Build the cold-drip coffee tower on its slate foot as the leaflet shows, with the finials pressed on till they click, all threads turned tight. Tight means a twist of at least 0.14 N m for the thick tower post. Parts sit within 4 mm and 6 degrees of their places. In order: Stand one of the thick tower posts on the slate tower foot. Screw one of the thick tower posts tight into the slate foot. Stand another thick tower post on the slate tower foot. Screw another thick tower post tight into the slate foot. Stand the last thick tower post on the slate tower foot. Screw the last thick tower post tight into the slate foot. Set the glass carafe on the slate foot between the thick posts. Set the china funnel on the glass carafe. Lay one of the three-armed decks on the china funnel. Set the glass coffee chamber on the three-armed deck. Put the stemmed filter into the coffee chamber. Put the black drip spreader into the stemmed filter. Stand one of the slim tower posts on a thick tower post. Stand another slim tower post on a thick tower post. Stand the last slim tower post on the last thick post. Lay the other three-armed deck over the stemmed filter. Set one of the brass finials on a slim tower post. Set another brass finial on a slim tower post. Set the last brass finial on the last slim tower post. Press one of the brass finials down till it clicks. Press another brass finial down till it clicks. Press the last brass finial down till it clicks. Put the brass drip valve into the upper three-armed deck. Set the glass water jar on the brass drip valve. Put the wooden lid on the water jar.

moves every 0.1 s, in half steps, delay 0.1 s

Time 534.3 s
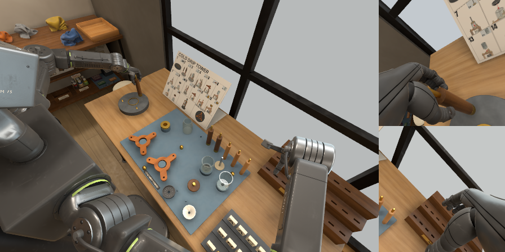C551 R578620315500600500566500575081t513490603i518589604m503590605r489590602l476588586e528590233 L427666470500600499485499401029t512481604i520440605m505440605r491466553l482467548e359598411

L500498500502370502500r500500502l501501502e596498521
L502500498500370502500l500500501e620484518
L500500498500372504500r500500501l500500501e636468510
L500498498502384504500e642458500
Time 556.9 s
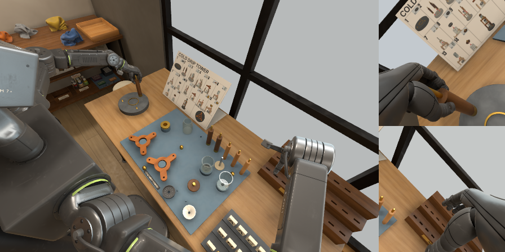C551 R578620315500600500566500575081t513490603i518589604m503590605r489590602l476588586e528590232 L427667470500600500413500450018t516476604i520444605m504446605r491464547l482464543e356601410

L500498496500530500500t497476490i498513495m500512494
L500498496500522500500t496476490m501512495
L500498498500516500500
L498498498500514500500
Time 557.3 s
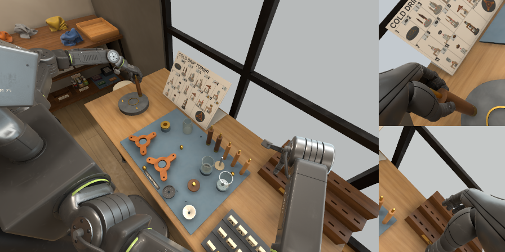C551 R578620315500600500566500575081t513490603i518589604m503590605r489590602l476588586e528590232 L427667470500600500407500464018t516476604i520445605m505446605r491464547l482464543e357602411

L498498498500514500500
L500498496500514500500t494476490i498512496
L500498496500514500500
L500498496500514500500
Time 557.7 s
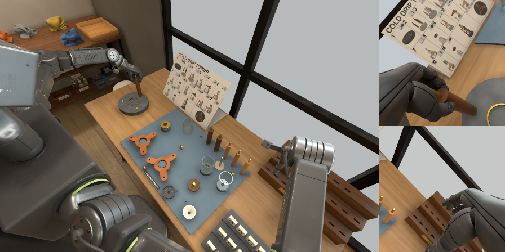C551 R578620315500600500566500575081t513490603i518589604m503590605r489590602l476588586e528590232 L427667470500600500404500472018t516475604i520445605m505446605r491464547l482464543e358603411

L498498496500514500500
L500498498500500500500
Lt493476490
hold
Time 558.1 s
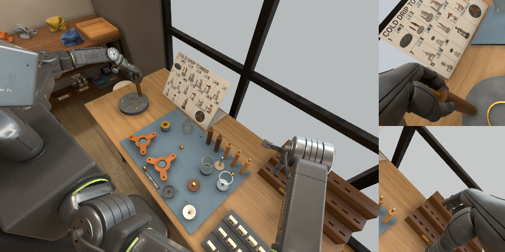C551 R578620315500600500566500575081t513490603i518589604m503590605r489590602l476588586e528590232 L427667470500600500404500474018t516476604i520445605m505446605r491464547l482464543e359603411

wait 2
Lt495477490m500511495
Lt496489497i500506499m500505498
L498498498500502500500t500501500i500499500m500500501
L498496498m500499500
L498492496t500501500i499498500m500498500
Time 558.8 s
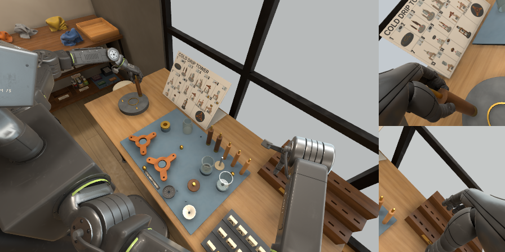C551 R578620315500600500566500575081t513490603i518589604m503590605r489590602l476588586e528590232 L427667470500600500404500474021t516478604i520443605m505445606r491464547l482464543e359603411

L498476496t500501500i500498500m500498500
L498456496t500503500i500497500m500497500
L502434496t499508500i500492500m500491499r500500501l500500502
L506424490t498507500i500494500m500493499r500502505l500502504
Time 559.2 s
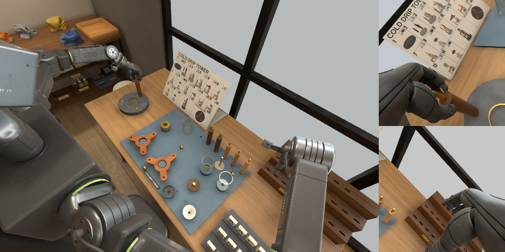C551 R578620315500600500566500575081t513490603i518589604m503590605r489590602l476588586e528590232 L427661470500600500404500474029t515481604i520439605m505440606r491464547l482464543e357601411

L524422470t498505500r500501504l501502505
L543428443t498502500r500502506l500501503e492466496
L563442419e494468496
L575458405r500501504l500500501e504474500
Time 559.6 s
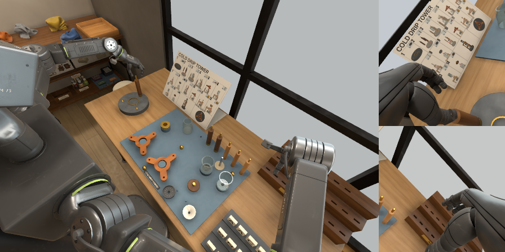C551 R578620315500600500566500575081t513490603i518589604m503590605r489590602l476588586e528590232 L436647460500600501404500474038t513486604i520435605m505435605r491466554l481466547e355596410

L583474397e516476504
L585486395l501500501
L585494395l501500501
L585498395
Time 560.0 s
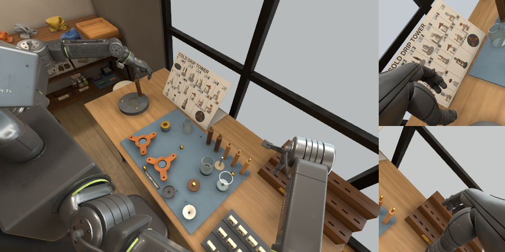C551 R578620315500600500566500575081t513490603i518589604m503590605r489590602l476588586e528590232 L451645442499600501404499474038t513486604i520435605m505435605r491466555l482466549e358592411

L587498397
L589500399l500501501e570478513
L593500403e580474511
L595500405e590476509
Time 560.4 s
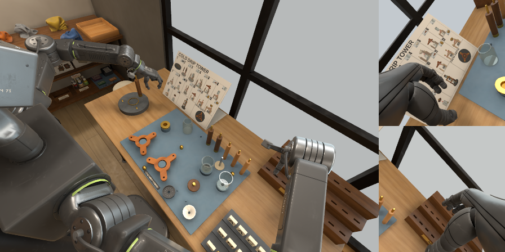C551 R578620315500600500566500575081t513490603i518589604m503590605r489590602l476588586e528590232 L467645425499600500404499474038t513486604i520435605m505435605r491466556l482467550e369588413

L597500409e598482505
L599500411e604486501
L603500415e614486492
L605498419
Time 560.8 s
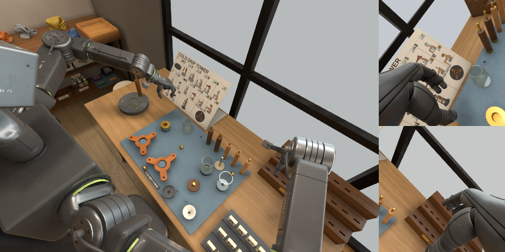C551 R578620315500600500566500575081t513490603i518589604m503590605r489590602l476588586e528590232 L483645411499600500404499474038t513486604i520435605m505435605r491466556l482467550e387585413

L607500422
L609500424
L611502428e619504462
L613502430e619506452
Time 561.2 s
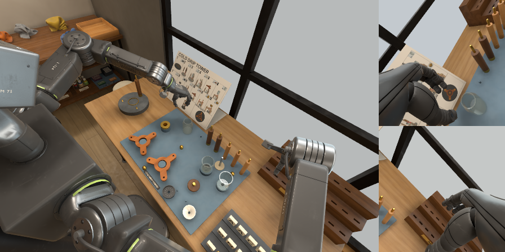C551 R578620315500600500566500575081t513490603i518589604m503590605r489590602l476588586e528590232 L505646397499600500404499474038t513486604i520435605m505435605r491466556l482467550e408585408

L613506432e615512444
L611510432e615524436
L607522434e609534430
L599534441e601542427
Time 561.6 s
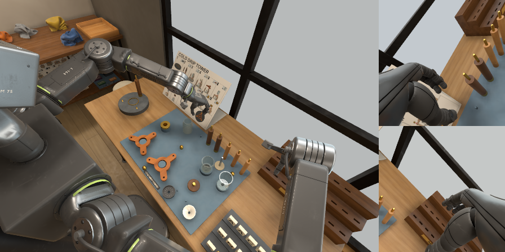C551 R578620315500600500566500575081t513490603i518589604m503590605r489590602l476588586e528590232 L525648385499600500404499474038t513486604i520435605m505435605r491466556l482467550e428588398

L573544455e577544439
L546544473e551550459
L520532488
hold
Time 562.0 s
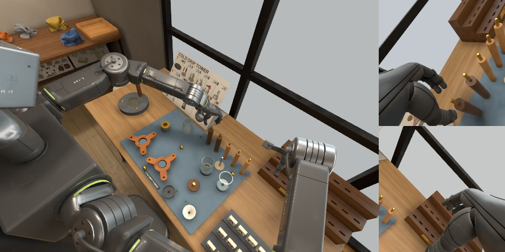C551 R578620315500600500566500575081t513490603i518589604m503590605r489590602l476588586e528590232 L533655380499600500403499474038t513486604i520435605m505435605r491466556l482467550e438595390

L498504502
hold
hold
hold
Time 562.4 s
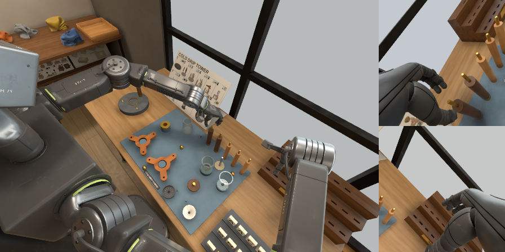C551 R578620315500600500566500575081t513490603i518589604m503590605r489590602l476588586e528590232 L533656380500600500403500474038t513486604i520435605m505435605r491466556l482467550e438596390

hold
hold
L496498502
hold
hold
L496498500
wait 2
L498516502500498500500
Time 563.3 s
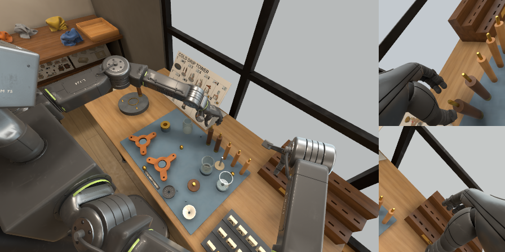C551 R578620315500600500566500575081t513490603i518589604m503590605r489590602l476588586e528590232 L533656380500600500404500474038t513486604i520435605m505435605r491466556l482467550e438596390

L498536506e506534496
Re502498506 L498558506e506560494
L498568502500498500500e502574494
L496568500e502576492
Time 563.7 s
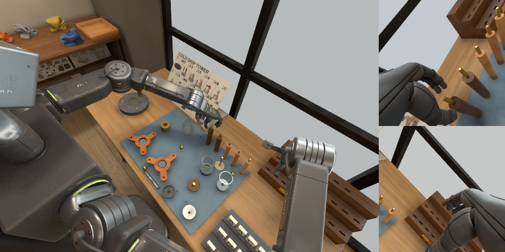C551 R578620315500600500566500575081t513490603i518589604m503590605r489590602l476588586e528590232 L534664381499600500404499473038t513486604i520435605m505435605r491466556l482467550e438604389

L496556498e502564490
L496536500e498542492
L496516500
L496504498
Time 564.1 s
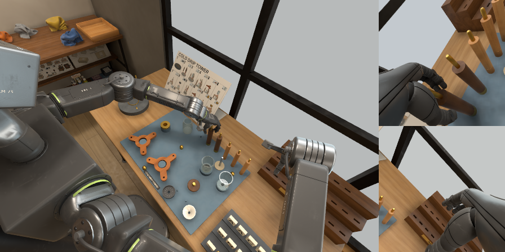C551 R578620315500600500566500575081t513490603i518589604m503590605r489590602l476588586e528590232 L534672381499600500404499472038t513486604i520435605m505435605r491466556l482467550e438612389

hold
hold
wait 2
Lt500495500i500505500m500505500
hold
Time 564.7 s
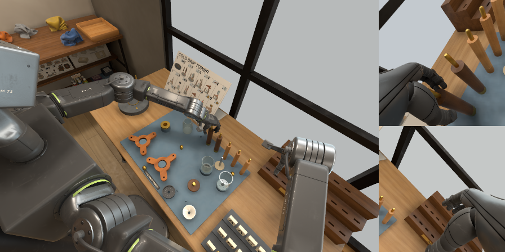C551 R578620315500600500566500575081t513490603i518589604m503590605r489590602l476588586e528590232 L534672381499600500404499472036t513485605i520436605m505436605r491466556l482467550e438612389

Lt500495500
Lt500496500i500505500m500504500
Lt500496500m500504500
Lt500496500i500504500m500505500
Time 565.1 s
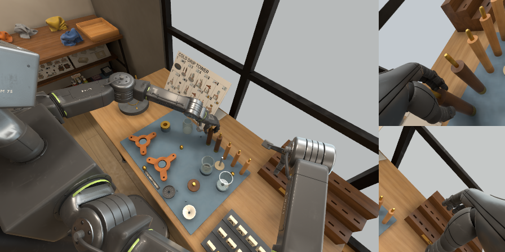C551 R578620315500600500566500575081t513490603i518589604m503590605r489590602l476588586e528590232 L534672381499600500404499472023t513479605i520443605m505443605r491466556l482467550e438612389

Lt500496500i500505500m500505500
Lt499500500m501500500
hold
Lt500493498i500501499m500503499r500500499
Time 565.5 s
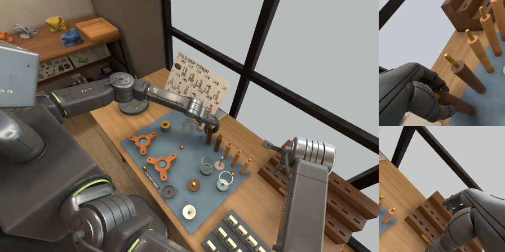C551 R578620315500600500566500575081t513490603i518589604m503590605r489590602l476588586e528590232 L534672381499600500404499472022t512480605i520446606m506444605r491466556l482467550e438612389

Lt501486496i499503498m500506498r500500498l501499498
Lt502489498i500502499m500505499r500500497
Lt501490498i499504499m500505498
Lt501490498i499505499m499506498r500500498l500500498
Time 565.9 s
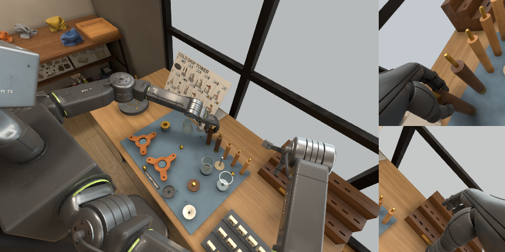C551 R578620315500600500566500575081t513490603i518589604m503590605r489590602l476588586e528590232 L534672381499600500404499472020t513477604i520445605m506444605r491466553l482466548e438612389

L496488500i499506499r500500498
L496468500t501489497r500500498l500500498
L488444500500498500500m500506498r500500498
L470426502500494500500r500500498l500499498
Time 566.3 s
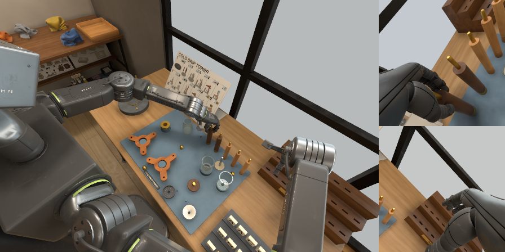C551 R578620315500600500566500575081t513490603i518589604m503590605r489590602l476588586e528590232 L533666381499600500404499471019t513477604i520446605m505444605r491467551l482466546e438610390

L440422507500486500500t501488497i499506498r500500498
L410430509500480500500t501487496m500507497r500499498l500499498e435450561
L386448512500476500500t501486496i499507498r500499498e423456565
L372464514500472502500e415468561
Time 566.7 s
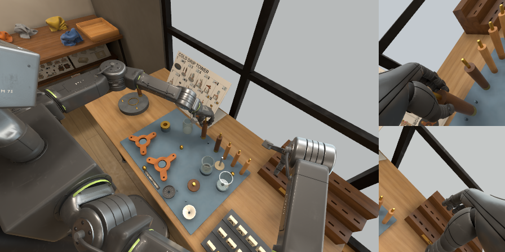C551 R578620315500600500566500575081t513490603i518589604m503590605r489590602l476588586e528590232 L521656383500600501407501462019t513477604i520446605m505445605r492466549l482465544e427602400

L366478514498472502500r500499499e415476553
L366484514498472502500l500500499
L366490516500472502500e413470539
L368492522500470502500e412448531
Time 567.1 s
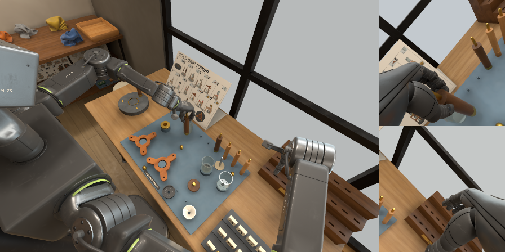C551 R578620315500600500566500575081t513490603i518589604m503590605r489590602l476588586e528590232 L498653385501600500415501447019t513477604i520446605m505445605r492465548l481465543e411598409

L368494530500470504500e414440523
L371494538498470504500r500499499e408436517
L373494548498472504500e400452513
L379494558500472502500
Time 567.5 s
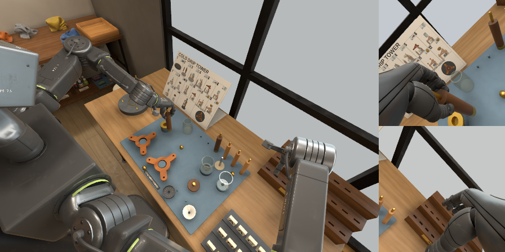C551 R578620315500600500566500575081t513490603i518589604m503590605r489590602l476588586e528590232 L476652391500600500426500433019t513477604i520446605m505445605r492464547l481465542e394588413

L383494568500470502500
L389494576500470502500
L395494583500470502500e384510496
L403494591500472502500e392508488
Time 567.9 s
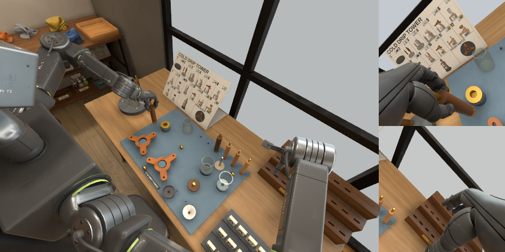C551 R578620315500600500566500575081t513490603i518589604m503590605r489590602l476588586e528590232 L457651404500600500438500421019t513477604i520446605m505445605r492464547l481465542e374588413

L409496597500470502500e400510483
L413496603500470502500e410514479
L417498605500470502500e422518479
L419502605502470500500e432520479
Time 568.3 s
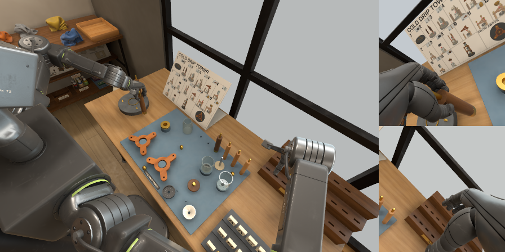C551 R578620315500600500566500575081t513490603i518589604m503590605r489590602l476588586e528590232 L442650421499600499453499412019t513477604i520446605m505445605r492464547l481465542e357591410

L421512603502472500500
L423524599502472500500
L435536583500476502500
L453544557502484502500
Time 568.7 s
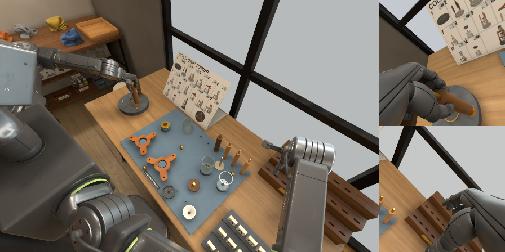C551 R578620315500600500566500575081t513490603i518589604m503590605r489590602l476588586e528590232 L429654438500600499468499405019t513477604i520446605m505445605r492464547l481465542e347594407

L472538530502490500500
L488524512502496500500t500486496
hold
hold
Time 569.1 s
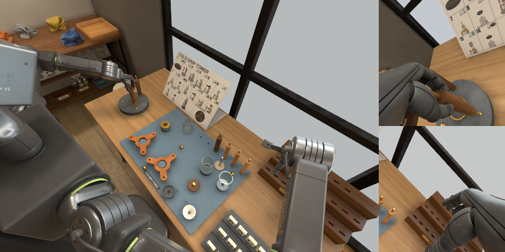C551 R578620315500600500566500575081t513490603i518589604m503590605r489590602l476588586e528590232 L426659443499600500472500404019t513477604i520446605m505445605r492464547l481465542e347596406

L498498498
hold
hold
hold
L500498498
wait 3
L500500496
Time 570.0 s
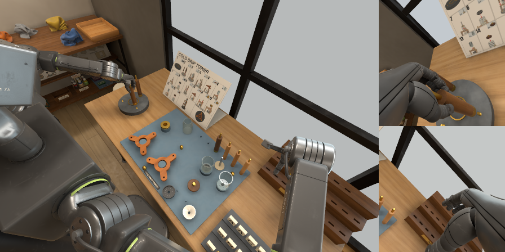C551 R578620315500600500566500575081t513490603i518589604m503590605r489590602l476588586e528590232 L426659443499600500472500404019t513477604i520446605m505444605r492464547l481465542e347596406

L502502492
L504504490
L504506488
L506506488
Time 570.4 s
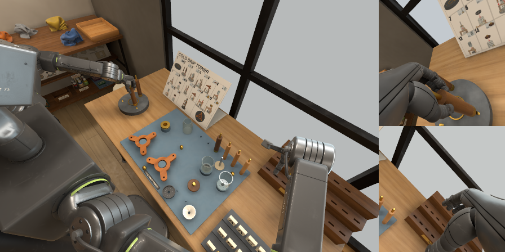C551 R578620315500600500566500575081t513490603i518589604m503590605r489590602l476588586e528590232 L427660441499600500472500404019t513477604i520446605m505444605r492464547l481465542e348596407

L506506488
L504504490
L500504494
L498506498
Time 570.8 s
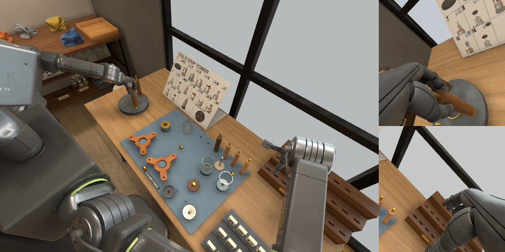C551 R578620315500600500566500575081t513490603i518589604m503590605r489590602l476588586e528590232 L428661440499600500472500404019t513477604i520446605m505444605r492464547l481465542e348597407

L498510498
L498512498
L498512498
L498512500
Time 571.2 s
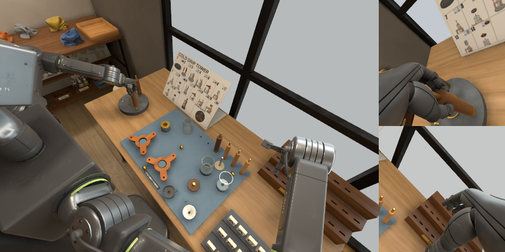C551 R578620315500600500566500575081t513490603i518589604m503590605r489590602l476588586e528590232 L428664440499600500472500404019t513477604i520446605m505444605r492464547l481465542e349597407

L496512500
L496512502
L496510500
Lt501487496i499508497m500508497
